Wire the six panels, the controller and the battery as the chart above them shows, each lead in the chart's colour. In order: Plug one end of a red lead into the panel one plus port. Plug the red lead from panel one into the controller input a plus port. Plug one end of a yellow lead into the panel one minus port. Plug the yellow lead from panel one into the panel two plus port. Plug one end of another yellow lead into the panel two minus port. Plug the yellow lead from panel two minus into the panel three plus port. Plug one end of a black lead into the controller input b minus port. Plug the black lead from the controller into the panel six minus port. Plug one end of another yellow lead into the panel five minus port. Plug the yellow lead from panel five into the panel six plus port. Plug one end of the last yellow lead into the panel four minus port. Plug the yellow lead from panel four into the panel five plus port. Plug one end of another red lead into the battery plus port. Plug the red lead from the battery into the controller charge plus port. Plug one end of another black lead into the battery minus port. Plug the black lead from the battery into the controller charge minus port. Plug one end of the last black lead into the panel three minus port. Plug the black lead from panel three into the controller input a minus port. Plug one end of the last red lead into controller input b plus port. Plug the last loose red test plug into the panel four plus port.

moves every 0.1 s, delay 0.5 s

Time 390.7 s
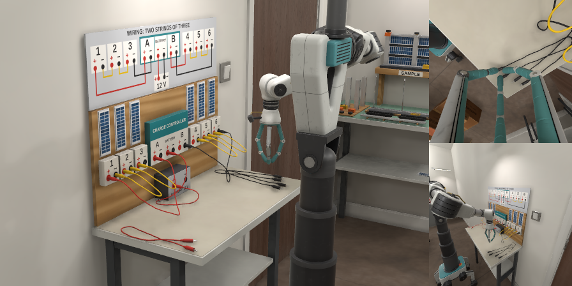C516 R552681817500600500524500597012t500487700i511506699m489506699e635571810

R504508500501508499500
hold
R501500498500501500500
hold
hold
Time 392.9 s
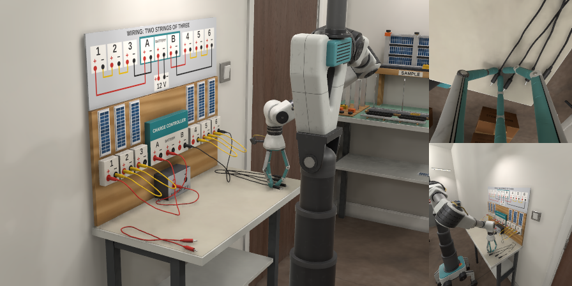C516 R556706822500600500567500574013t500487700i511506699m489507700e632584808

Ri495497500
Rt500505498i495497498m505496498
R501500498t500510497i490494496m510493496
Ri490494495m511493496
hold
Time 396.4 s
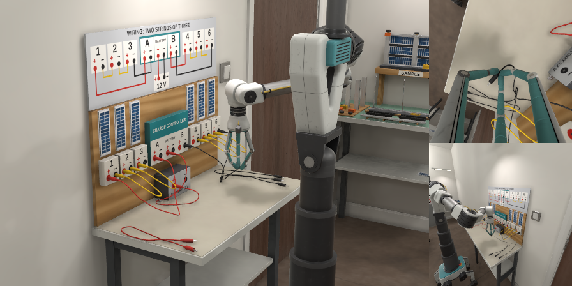C516 R518682802502600505409500541004t500489699i503504698m493506698e605597811

R469507494502454501500
R468510496502454501500
R468512498502454501500
R469516499501458501500
R471519501501463502500
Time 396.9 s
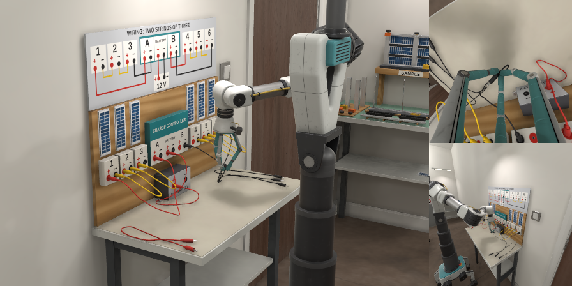C516 R506683799498600508402500482004t500489699i503504698m493506698e596599811

R475521503501473502500
R480520504
R486515504
hold
R498503500
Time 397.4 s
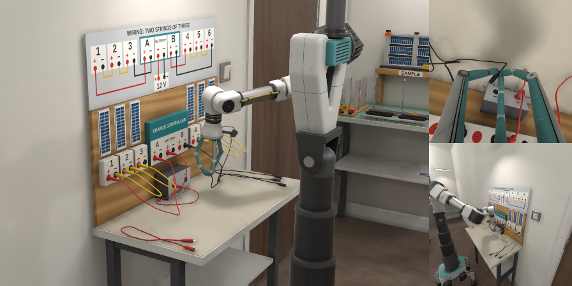C516 R492688798492599507435500424004t500489699i503504698m493506698e586601810

R500500499500500500500
hold
hold
hold
R500499499501496500500
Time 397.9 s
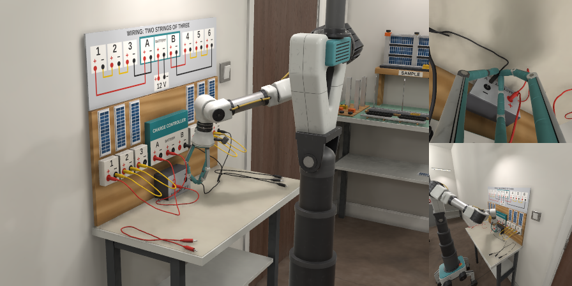C516 R483696800489599505455500411004t500489699i503504698m493506698e580604808

R499500500501492500500
R498500501
R496499502500496500500
R496499502
R496499502
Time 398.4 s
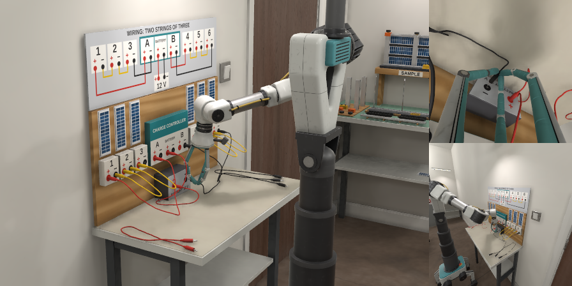C516 R483696800489599505455500411004t500489699i503504698m493506698e580604807

R496499501
R497499501
hold
hold
R499498499
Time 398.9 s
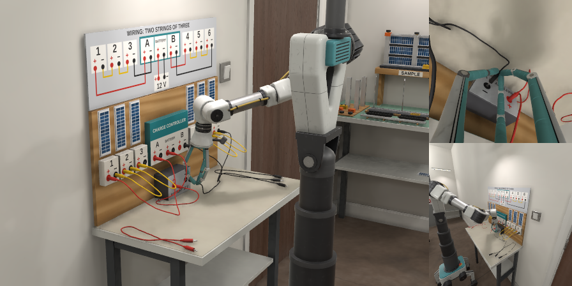C516 R482696801489599505461500408004t500489699i503504698m493506698e579603807

hold
hold
hold
R500498500502500505500t500511496i490492495m510492496e510498503
R500497500504500510500t500517494i483488491m517488492
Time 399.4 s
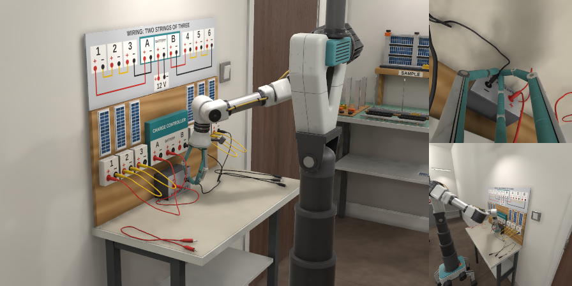C516 R481697802489599505461500408004t500489699i503504698m493506698e578603807

R500496500506500512500t500518493i481487490m518487491
R499496500505499512500t500518493
R497496501504499509500t500514495i484489492m514490493
R496498501503500506500t500508498i491493496m506494497
R498497500502500504500t500504500i494495498m503497499
R501498498
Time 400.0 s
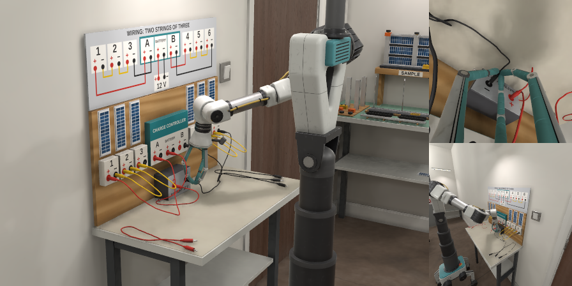C516 R480696802485599506461500408002t500490699i503504698m495505698e580603808

R501498498501500503500t500502499i497497498m501498499
R502499498502500505500t500498500i502500499m497500500
R503500498504500510500t500495501i506503501m495501502
R504501497507500515500i506503501m496502502
R506502497510502522500t500494502
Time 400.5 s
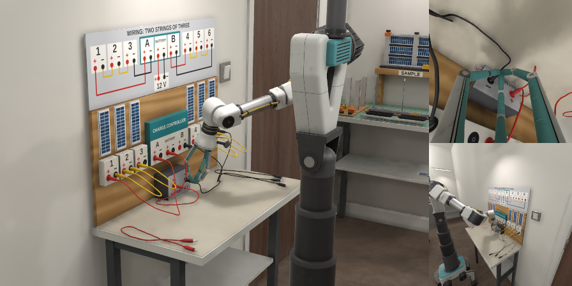C516 R480695802473596512461500408000t500493698i504503699m496505698e586604808

R507505496512504527500t500498501
R508505495514506531500i501500500m499500500
R508506494515506532500
R508507494516506532500
R507508494516506531500e531542457
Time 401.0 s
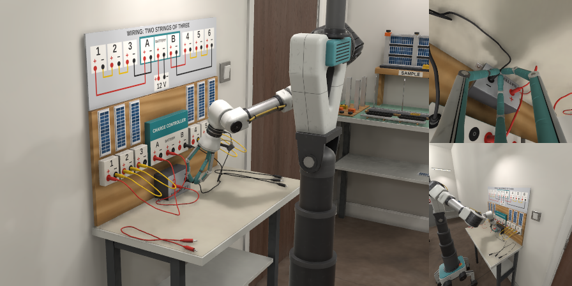C516 R480695803463592516461501408008t500489699i509505699m491505699e593605808

R507509495516505528500e521538459
R505509495514504524500i500498500e510531466
R503507496510503518500
Ri500499500
R499499498t500507500i496498500m505497500
